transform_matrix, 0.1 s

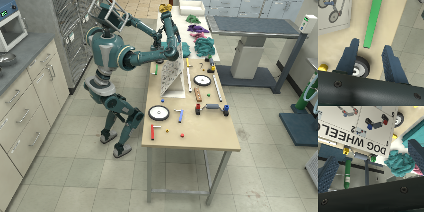R 448 -273 1154, 43 -4 -90, 1 100 -4, 110. L 429 -109 912, 0 0 -100, -68 73 0, 38. Base. Camera -769 -1372 1882, 53 54 -66, 73 -68 4
right matrix: -0.905 0.012 0.426 0.448 -0.005 0.999 -0.040 -0.273 -0.426 -0.039 -0.904 1.154; gripper: 0.110
left matrix: -0.730 -0.684 0.002 0.429 -0.684 0.730 -0.003 -0.109 0.001 -0.004 -1.000 0.912; gripper: 0.038
base: 0.000 0.000 0.000

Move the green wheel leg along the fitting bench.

right matrix: -0.905 0.012 0.426 0.449 -0.005 0.999 -0.040 -0.273 -0.426 -0.038 -0.904 1.154
left matrix: -0.730 -0.683 0.001 0.433 -0.683 0.730 -0.003 -0.107 0.001 -0.003 -1.000 0.883
